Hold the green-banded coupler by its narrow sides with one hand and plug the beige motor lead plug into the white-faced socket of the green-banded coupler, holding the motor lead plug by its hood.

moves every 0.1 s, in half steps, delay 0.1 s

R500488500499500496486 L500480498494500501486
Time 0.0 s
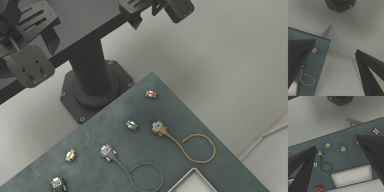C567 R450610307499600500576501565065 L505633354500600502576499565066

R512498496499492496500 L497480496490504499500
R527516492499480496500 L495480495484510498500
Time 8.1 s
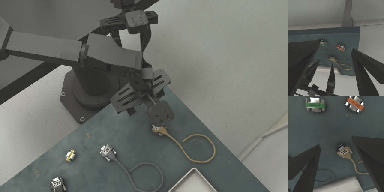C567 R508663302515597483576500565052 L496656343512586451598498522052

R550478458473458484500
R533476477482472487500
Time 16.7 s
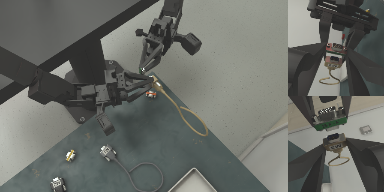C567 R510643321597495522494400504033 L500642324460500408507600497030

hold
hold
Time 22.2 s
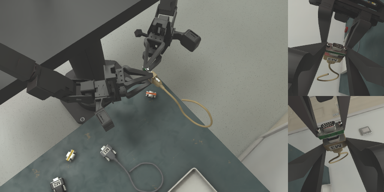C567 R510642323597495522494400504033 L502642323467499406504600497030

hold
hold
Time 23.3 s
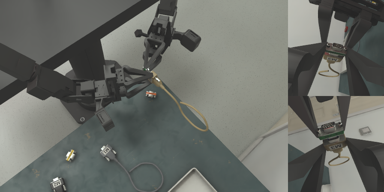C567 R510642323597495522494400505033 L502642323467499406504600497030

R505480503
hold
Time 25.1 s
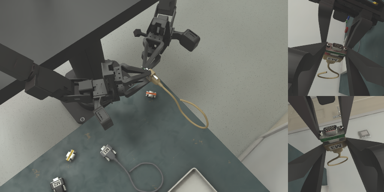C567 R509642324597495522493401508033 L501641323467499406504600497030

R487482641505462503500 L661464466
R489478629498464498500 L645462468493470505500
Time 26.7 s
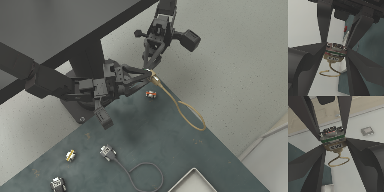C567 R509642324597497525496400503033 L501642323467500406504600498030

R498476581497484492500 L602466477493478505500
R501476559499488494500 L576468481492484503500
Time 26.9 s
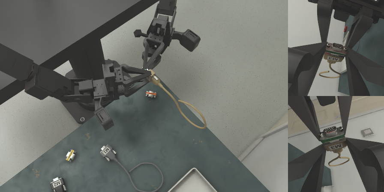C567 R509642324597497525496400504033 L501642323467500406504600498030

R502476552499490494500 L570468482
L570468482494486503500
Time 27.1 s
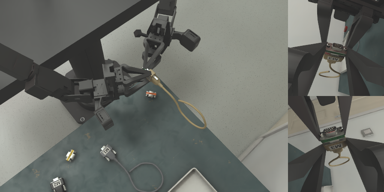C567 R509642324597497524496400504033 L501642323467500406504600498030

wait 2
R504474526499494494500 L537468488494492503500
R506470501499498494500 L510468497494498501500
R506470485501502494500 L490468501494502501500
R506468475501504494500 L477468505494504501500
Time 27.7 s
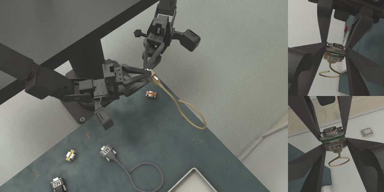C567 R509642324597497524496400503033 L501642323467500406504600498030

R506468473 L475468506
L477468505
R506468485499504492500 L490468501494502501500
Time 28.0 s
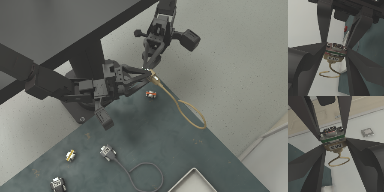C567 R509642324597497525496400503033 L501642323467500406504600498030

R505470495499502492500 L502468500494500501500
R506470499 L506468499
hold
R506470499
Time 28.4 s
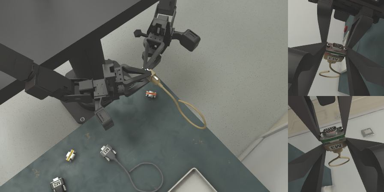C567 R509642324597497524496400503033 L501642323467500406504600498030

L506468499494498501500
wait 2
L504468497494498501522
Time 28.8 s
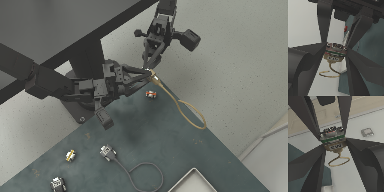C567 R509642324597497524496400503033 L501642323467500406504600498030

hold
hold
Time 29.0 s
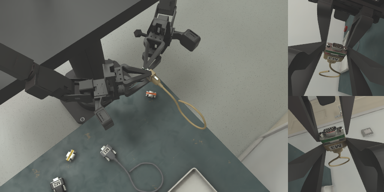C567 R509642324597497524496400503033 L502642323467500405504600498052

L504468499
L504466501
L509462519492500501500
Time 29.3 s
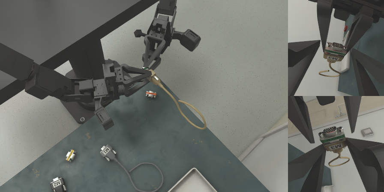C567 R509642324597497524496400503033 L502642323468500405504600499052

L516452538490500499500
L524438567
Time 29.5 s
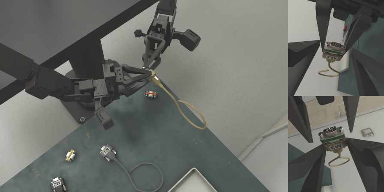C567 R509642324597497524496400503033 L502643325468501405504600499052

R506472499499496494500 L529430585
R510482488498486500500 L528430579490500501500
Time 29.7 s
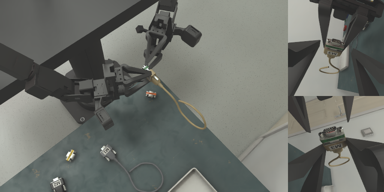C567 R509642324597497524496400503033 L504641330467500405504600498052

R514494474496472511500 L521434562
R519508451485456524500 L513446536
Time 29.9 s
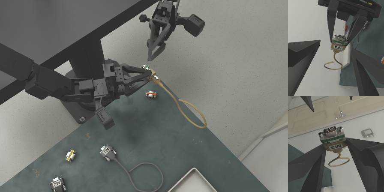C567 R509642325596498529497400502033 L506638336468499405504600498052

R520520432473446534500
R519528426454446543500 L503464508
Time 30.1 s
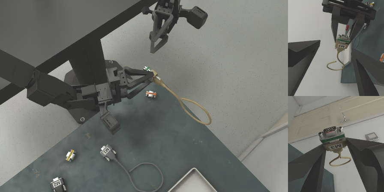C567 R511644321589509544508400505033 L507636339468499405504600498052

R517532427436452548500
R515536437422462548500
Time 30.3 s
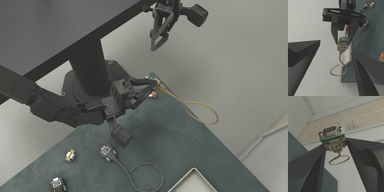C567 R512647316582522553517403514033 L507636340468499405504600498052

R516536443414472547500
R518532445409484542500
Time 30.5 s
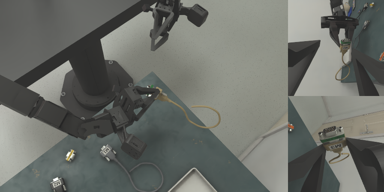C567 R512651311571544555529411535033 L507636340467499405504600498052

R518524447407496538500
R521520450403504530500
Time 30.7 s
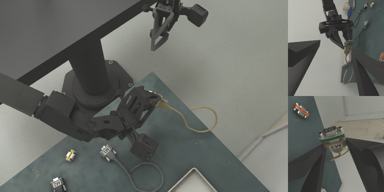C567 R513656307561565544539426555033 L507636340467499405504600498052

R522518454401508525500
R520520459399508517500
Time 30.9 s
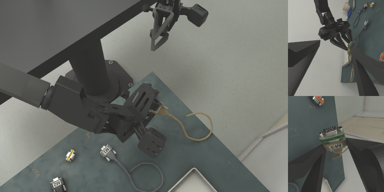C567 R514659303554581525548447570033 L507636340467499405504600498052

R518522461400506511500
R521530467412502505500
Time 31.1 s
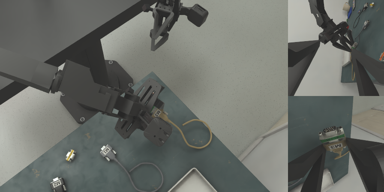C567 R514664299547588495554476580033 L507636340467499405504600498052

R524540474427498501500
R523538480451496499500
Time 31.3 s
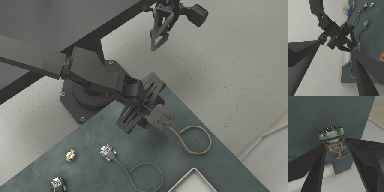C567 R515667298545587480555491583033 L507636340467499405504600498052

R516528485
R512510488
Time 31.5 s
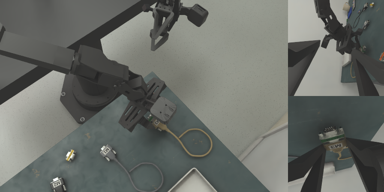C567 R515673297544584469555502584033 L507636340467499405504600498052

R511498492
hold
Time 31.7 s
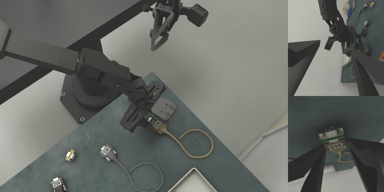C567 R516674296544583467554504584033 L507636340467499405504600498052

hold
hold
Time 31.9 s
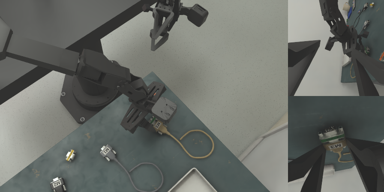C567 R516675296545583467554504584033 L507636340467499405504600498052

hold
R506488497500500498519
hold
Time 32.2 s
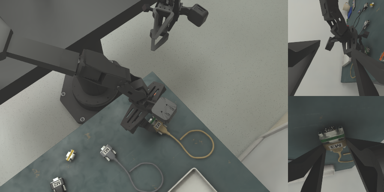C567 R516675296545583467554504584033 L507636340467499405504600498052

hold
hold
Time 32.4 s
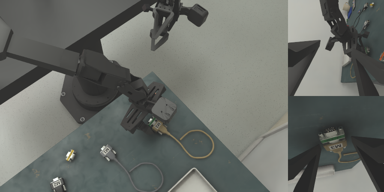C567 R516675296544583467554505584052 L507636340467499405504600498052

R508466497499502494500
R506434499
